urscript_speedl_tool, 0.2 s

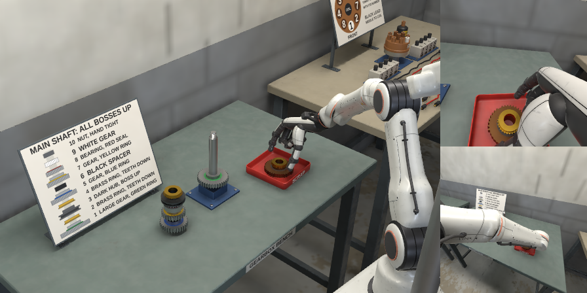R 227 1139 1721, -38 91 -18, -43 0 90, 74, tips 22 1 177, 22 130 178, 9 62 105, -14 57 94, -31 56 85. Base. Camera 1202, 1 54 84, 100 -1 0

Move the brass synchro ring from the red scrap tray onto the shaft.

speedl(in_tool([-0.023, 0.000, 0.048, 0.00, 0.00, 0.00]), a=5)
rq_move(143)
set_thumb([0.001, 0.021, 0.001])
set_index([0.000, -0.030, 0.000])
set_middle([0.000, 0.000, 0.000])
set_ring([0.000, 0.000, 0.000])
set_little([0.000, 0.000, 0.000])
set_base([0.000, 0.000, 0.00])
